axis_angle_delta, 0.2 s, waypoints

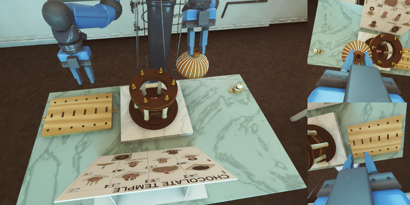R 473 -284 193, 21 3 -98, 17 -98 0, 36. L 410 129 295, 52 8 -85, 15 -99 0, 31. Base. Camera 846 -6 635, -53 -2 -85, -4 100 1

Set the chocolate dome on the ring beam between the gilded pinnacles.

right position: 0.0 0.0 0.0
left position: 2.2 -4.4 2.5; rotation: -0.09 -0.04 -1.00 6.1; gripper: 2.4
base: 0.0 0.0 0.0
